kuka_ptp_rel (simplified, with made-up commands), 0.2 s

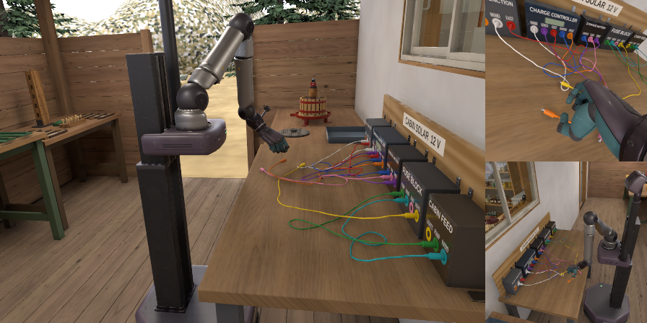R joints -50 45 11 125 80 -46 14, 358 273 855, 20 27 -94, 82 -57 0, 11, tips 17 28 107, 18 66 108, 7 43 74, -10 40 66, -21 39 59. Torso joints 726. Base. Camera 440 -1198 1309, -16 93 -32, 99 15 -5

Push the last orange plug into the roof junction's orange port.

PTP_REL {A1 0.06, A2 -0.01, A3 -0.04, A4 0.11, A5 -0.36, A6 0.05, A7 0.38}
GRIP(11.3)
SET_base({forward -0.7, left 11.0, turn_left -0.09})
